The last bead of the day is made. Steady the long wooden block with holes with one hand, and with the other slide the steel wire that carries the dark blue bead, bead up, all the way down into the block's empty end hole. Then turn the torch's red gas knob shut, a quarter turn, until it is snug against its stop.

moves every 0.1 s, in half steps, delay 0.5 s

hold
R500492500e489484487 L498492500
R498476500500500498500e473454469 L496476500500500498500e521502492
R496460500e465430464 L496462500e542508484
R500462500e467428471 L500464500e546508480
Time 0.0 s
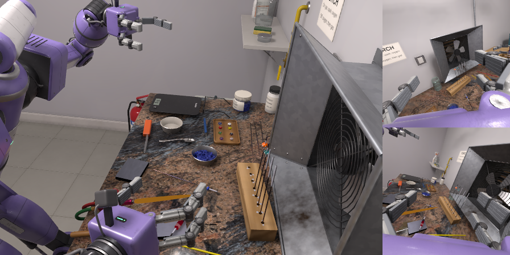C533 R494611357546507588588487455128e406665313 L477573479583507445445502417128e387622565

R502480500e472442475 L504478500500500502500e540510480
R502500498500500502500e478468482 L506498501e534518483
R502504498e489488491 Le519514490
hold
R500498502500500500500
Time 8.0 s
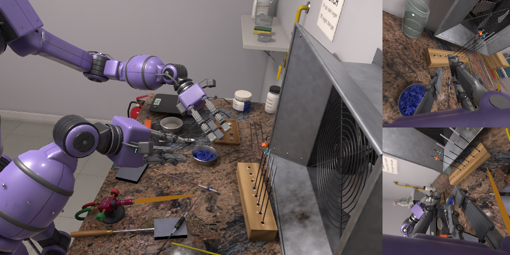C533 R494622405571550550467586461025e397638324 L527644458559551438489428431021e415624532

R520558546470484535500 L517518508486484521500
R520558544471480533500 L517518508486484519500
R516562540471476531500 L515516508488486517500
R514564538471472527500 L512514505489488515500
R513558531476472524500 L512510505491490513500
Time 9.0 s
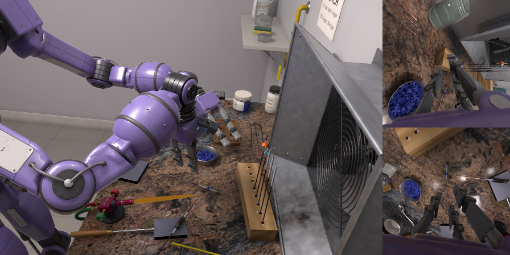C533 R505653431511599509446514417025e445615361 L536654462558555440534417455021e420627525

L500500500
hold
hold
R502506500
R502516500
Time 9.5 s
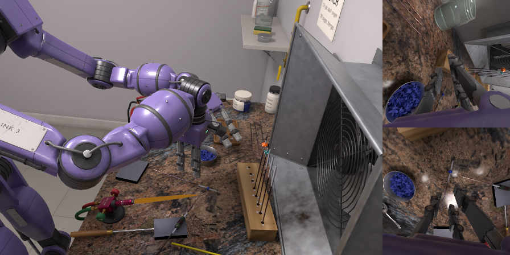C533 R506660435500600500457500410025e449610374 L537655463558556441539417460021e421627523

R500530500
R500540498502502500500
R502546498
R502546500500500500500
R500536500
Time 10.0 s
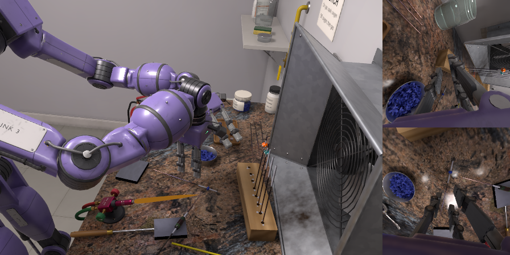C533 R507661435501600500456500410025e449610374 L537655463558556441539417459021e421627523

R500524500
R500512500
R500506500
hold
hold
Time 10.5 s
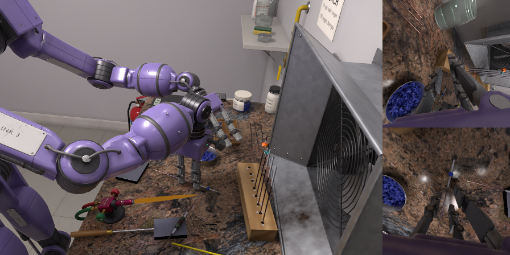C533 R507672435500600500456500410025e447614375 L537655463558556441539417459021e421627523

R500506500500500500475
hold
R500508500
hold
hold
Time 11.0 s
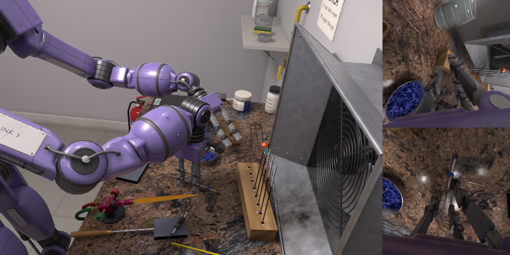C533 R507674435500600500456500410025e447615375 L537655463558556441539417459021e421627523

hold
hold
hold
hold
R502494500
R502484500
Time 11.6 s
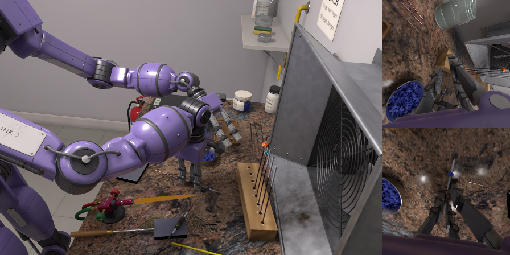C533 R507675434500600500456500410002e447615375 L537656463558556441539417459021e421627523

R504468502503498494500
R506458503505496488500
R510454503508492481500
R514454505511488471500e490514455
R519456508516486463500
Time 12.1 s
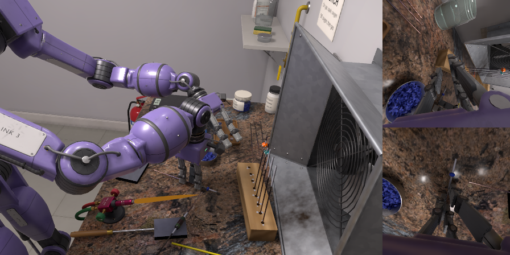C533 R507674435500600500456500410002e447614375 L537655463558556441539417459021e421627524

R521460508518484460500
R523454508518482458500
R521458508518480458500
R521460508518480460500
R523458508520478460500
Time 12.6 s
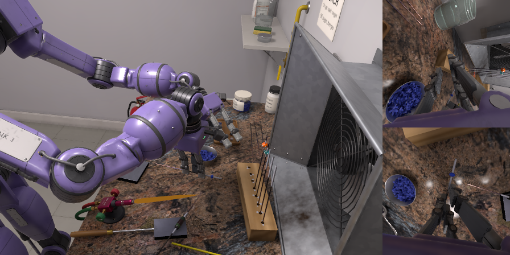C533 R509664436515599507462512408002e446615367 L537655463558556441539417460021e421627524

R523456508522476460500
R521458510522476462500
R521460510524472464500
R521462508523470468500
R520464506523466472500
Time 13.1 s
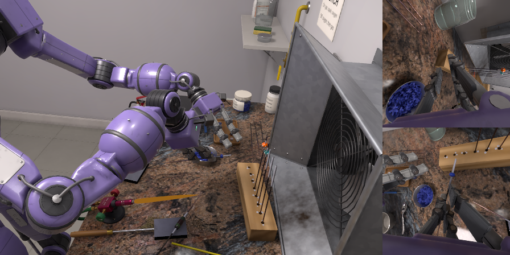C533 R515652438548583528488538408002e440620352 L537655463558556441539417459021e421627524

R518466506523464474500
R518472504522466480500
R516478502517470486500e511470485
R514484499513478491500e506492503
R508488501509484495500e503502508
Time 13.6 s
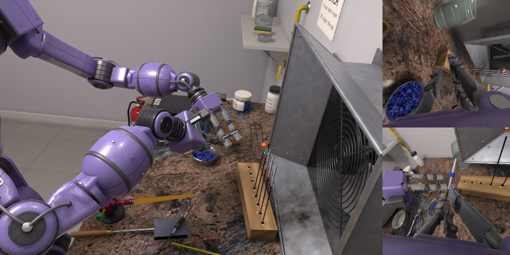C533 R521639441561552560530555422002e432622338 L537655463558556441539417459021e421627524

R504494500504492496500e501502506
hold
hold
hold
R500500502
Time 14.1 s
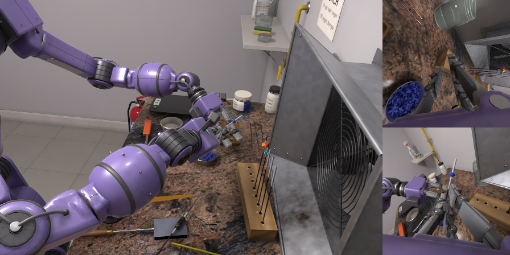C533 R525633442549533581556559442002e433616334 L537655463558556441539417459021e421627524

hold
R500496502500500498500
R499490506501498494500e505490494
R497480512503498490500e511476489
R496470516505500486500e514464483
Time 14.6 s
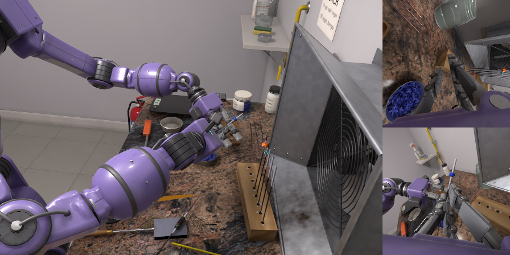C533 R525632442547530583559560445002e433616335 L537655463558556441539417459021e421627524

R494466516506502484500e516450479
R493472511506504484500e520440480
R495476506505504486500e522434482
R496480500505504486500
R498478496504508484500e513448489
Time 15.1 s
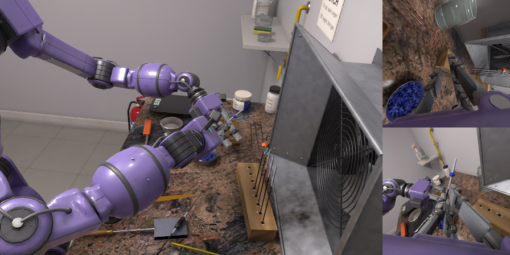C533 R525630443547528584562558446002e435614334 L537656463558556441539417459021e421627524

R499482490504512482500
R502482478504516478500e489504489
R503490466506520476500e479532486
R506492460506522476500e481524486
R505494464504520482500e489510491
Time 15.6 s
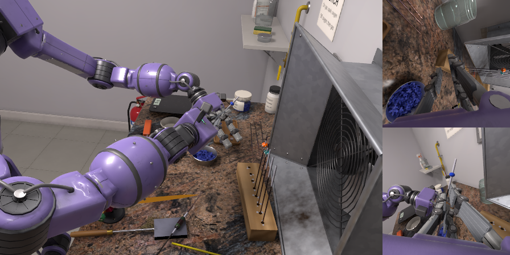C533 R524622446554514583568551447002e440596329 L537655463558556441539417459021e421627524

R504498474501514488500e493504493
R501502486501506494500e498502498
hold
hold
hold
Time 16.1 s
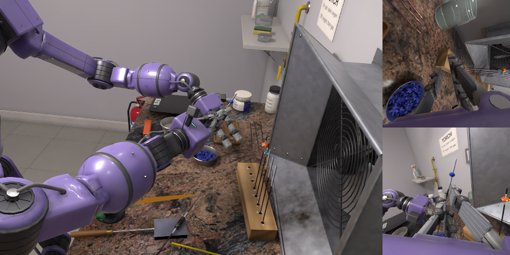C533 R525619439567500574568540438002e438598326 L537656463558557441539417459021e421627524

hold
R504502498498504500500 L502502498
R508504497496508500500 L505506494
R513506495492514499500 L509512491
R519510492488520501500 L513516487
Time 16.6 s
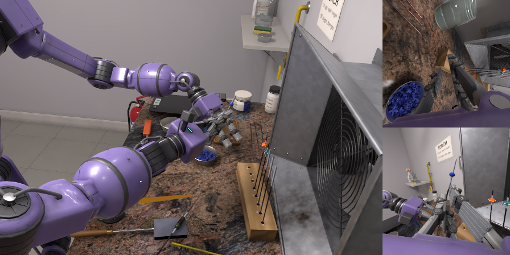C533 R525619435572495569566537434002e437598325 L537655463558556441539417459021e421627524

R527512491484526500500 L518518484
R535516489484530500500 L520522482498500498500
R543518492488534499500 L520528480
R551518497492536497500 L520528480500500500500
R554520503496536496500 L520522482
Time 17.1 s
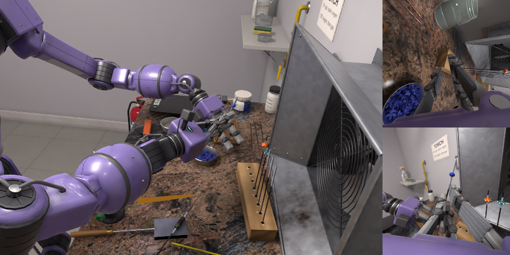C533 R527619434577498563560533428002e438596326 L538657461558556441539417459021e422627522

R554522507501534494500 L515522485
R547522509505526494500e519532570 L511520487
R537522508504520496500 L507516491
R526518504502512496500 L505512494
R514516501502504498500 L502508496
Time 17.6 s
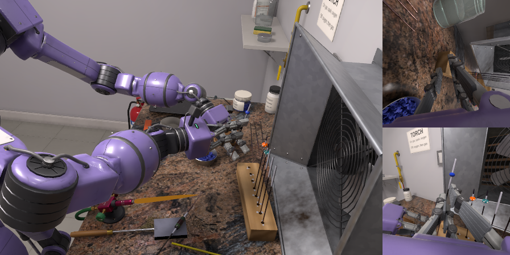C533 R539624432593502538536524410002e446593336 L544664456558556440539417460021e426629515

R506508499 L502506498
L500506498
R500502500 L500506498
hold
hold
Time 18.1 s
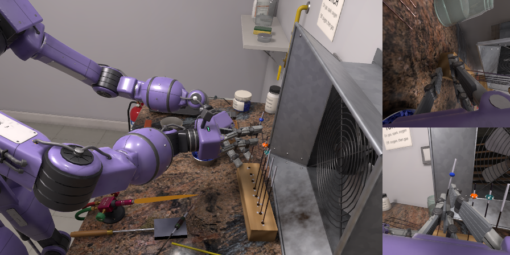C533 R549630434598497520520525405002e450602353 L546668454558556440539417460022e429629510

hold
hold
hold
hold
hold
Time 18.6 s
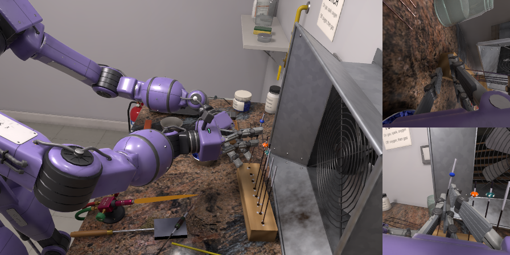C533 R549630434598498520520525405002e450602354 L546668454558555440538417460022e429629510

R504508500
R506518501500502500500
R504518500
R502512500
R502508498
R502506498
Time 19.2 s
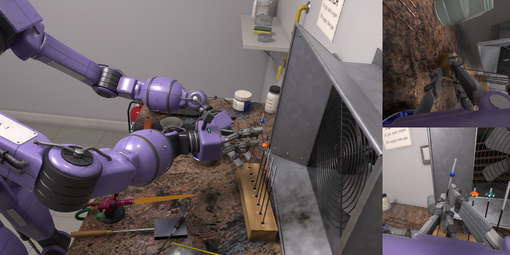C533 R549630434598498520520525405002e450602354 L546668454558555440538417460022e429629510

R504504498
R504502496
R504500496498500500500
R504500500492500499500
R503498514482500498500
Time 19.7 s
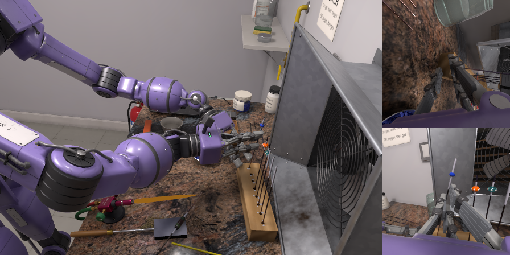C533 R550634434598497519519525405002e450604355 L546668454558555440538417460022e429629510

R501500526474502499500
R501502534472502499500
R501504532474500499500
R500502520484498500500
hold
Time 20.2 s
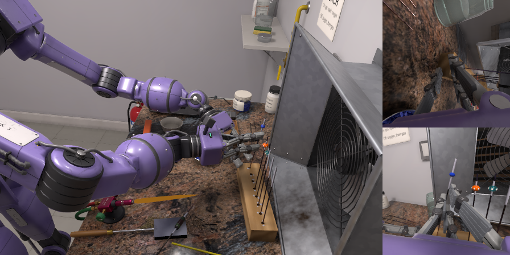C533 R551634435598498520520524405002e450604355 L546668454558555440538417460022e429629510

R500500500498500500500
hold
hold
R502500498500500500500
hold
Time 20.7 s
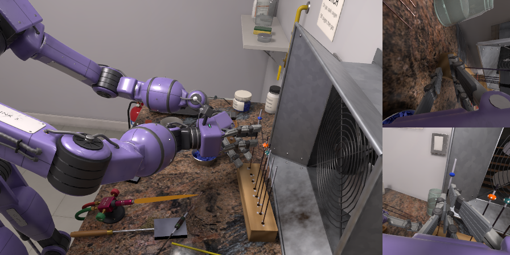C533 R551635442598502519519503402002e453601362 L547668453558555440538417461022e429629510

R500504502498500500500
R499510506496500500500
R499518506496500500500
R500522504
R502524502498500500500
R502522502
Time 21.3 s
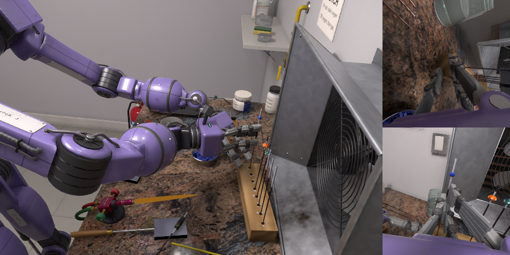C533 R550635442598502519519502402002e453600362 L547668453558555440538417461022e429629510

R500518502
R500516500
R500512500
R500508500
R502508498
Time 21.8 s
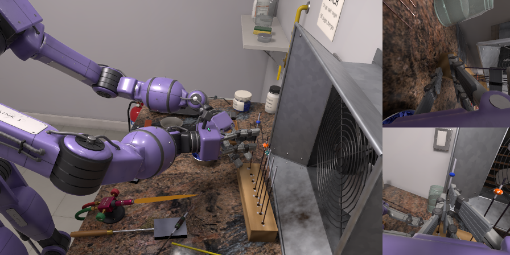C533 R550640443598502519519500402002e452603364 L547668453558555440538417461022e429629510

R502508498
hold
hold
R502508498500500502533
hold
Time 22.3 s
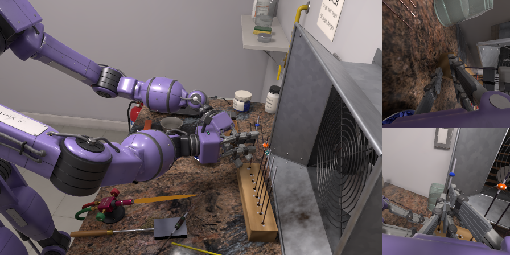C533 R550642443598502519519500402002e451605366 L546668453558555440538417461022e429629510

hold
hold
R502496500
hold
hold
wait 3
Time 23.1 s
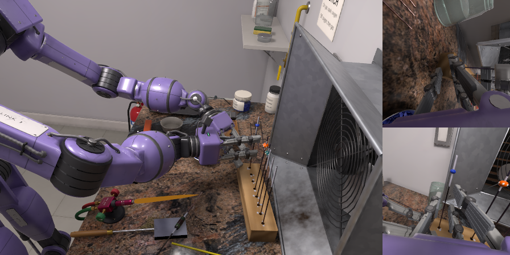C533 R550643443598503519519500402033e451605366 L546668453558555440538417461022e429629510

hold
R502504498
hold
hold
hold
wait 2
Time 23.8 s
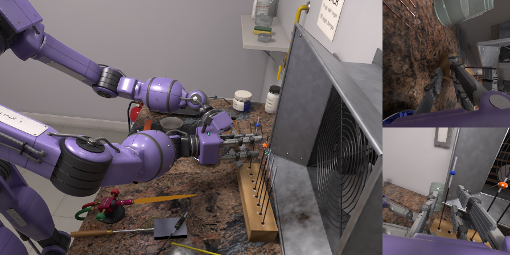C533 R550643443598503519519500402039e451605366 L546668453558555440538417460022e429629510

R492496499e503492494 L496498500502500500517
R484492496e501488486 L490486499
R471482491502498502500 L480468498500502500500
R459474486501496506500 L470456495500506498500
R454462475499492512500 L453462487504516498500
R455450466498488518500 L440470478506526497500
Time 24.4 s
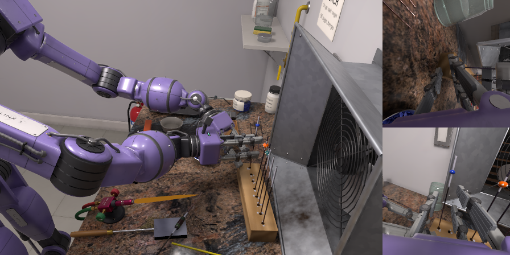C533 R550643443598503519519500402039e451605366 L546668453558555440539417460022e429629510

R460440452496484526500 L429484469509534493500
R465436444491480531500 L417496460509542491500
R468432441487480533500e480360414 L410502457509548489500e479510512
R468434441485482531500 L406504457507550489500
R471442447487486527500 L404502457505550488500
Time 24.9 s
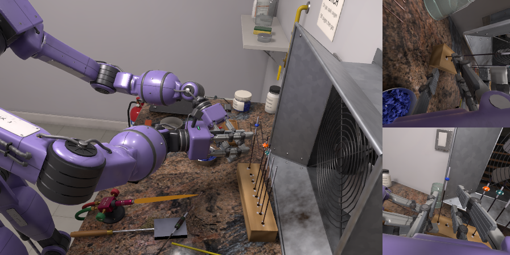C533 R541636439597509523523501403039e451599355 L538659451554556437534417455039e426628516

R474454455490490523500 L404504457503550486500
R481468468492494515500 L410502459499550486500
R488482481497496510500 L413502461495548485500
R495494491 L421502466491548487500
L425502469489548487500
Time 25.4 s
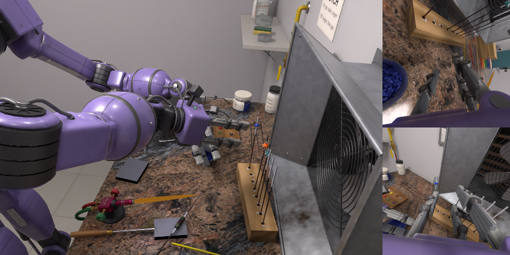C533 R531618423586537536538500408039e447568331 L515658440531558425504420440039e420630522

L430504473485548487500
L434504476485548489500
L438504476485548489500
L442504478483546488500e513512465
R500500500 L444504480483546490500e516512461
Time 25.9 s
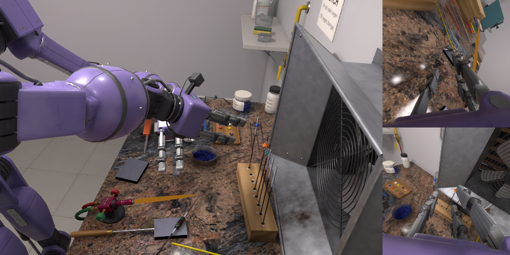C533 R527612417580547538542500409039e441552325 L491658430503553415467421449039e416632523

L445502483483546490500
L451504483485542490500
L459504486489536491500
L473502491493526493500
L484502494494516495500
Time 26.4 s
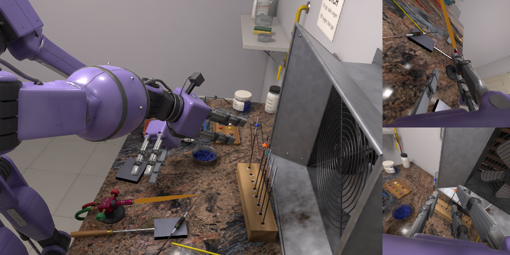C533 R527612417580547537542500409039e441552325 L474659423470542414442421481039e417635517

L492502499498508500500
L498500500
hold
hold
L498502496
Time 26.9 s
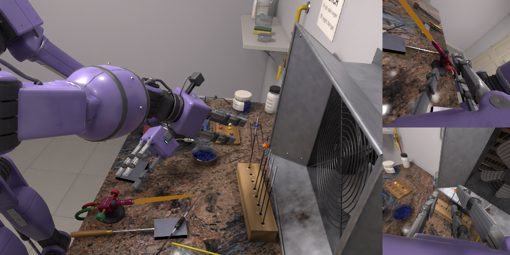C533 R527612417580547537542500409039e441552325 L463660420447536424434426511039e422636509

L495504493
L489506489
L488508483
L484510478
L480512476
L482512478
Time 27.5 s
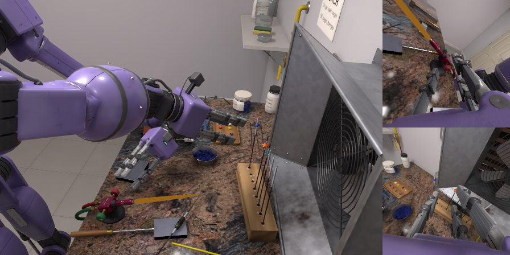C533 R527612417580547537542500409039e441552325 L462660419445536425434426513039e423636508

L486510481
L491506485
L493504491
hold
hold
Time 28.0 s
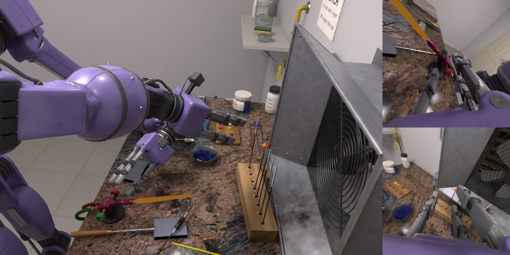C533 R527612417580547538542500409039e441552325 L458663414445536425434426513039e421638506

hold
L500502500500500500461
hold
L500500500
hold
